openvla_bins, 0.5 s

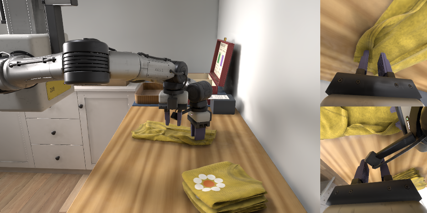R 47 50 871, 1 95 30, 99 3 -15, 29. L 145 110 963, 1 95 31, -26 -29 92, 26. Base. Camera 427, -1 -95 -31

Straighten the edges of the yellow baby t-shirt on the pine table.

128 128 128 128 89 116 79 125 103 127 132 94 120 70 128 128 128
